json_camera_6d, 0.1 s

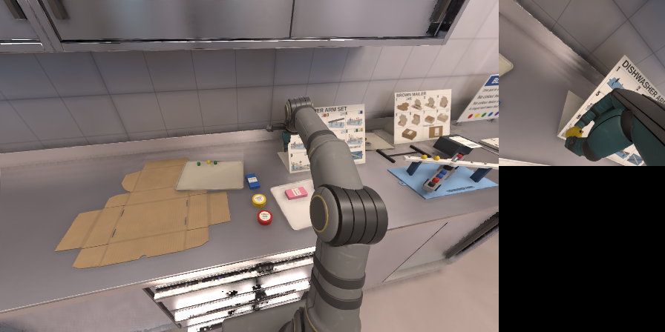R 138 -70 695, 1 79 61, 14 -61 78, 4, tips 13 28 104, 13 52 105, 5 37 53. Base. Camera 564, 0 -80 -61
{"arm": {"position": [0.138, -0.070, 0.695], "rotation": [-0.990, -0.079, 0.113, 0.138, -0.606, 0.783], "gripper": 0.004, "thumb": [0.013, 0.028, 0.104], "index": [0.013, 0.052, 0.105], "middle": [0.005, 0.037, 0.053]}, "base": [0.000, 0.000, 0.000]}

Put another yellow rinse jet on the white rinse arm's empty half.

{"arm": {"position": [0.138, -0.070, 0.695], "rotation": [-0.990, -0.079, 0.112, 0.137, -0.606, 0.784], "gripper": 0.000, "thumb": [0.014, 0.038, 0.101], "index": [0.015, 0.042, 0.101], "middle": [0.005, 0.037, 0.054]}, "base": [0.000, -0.054, 0.000]}
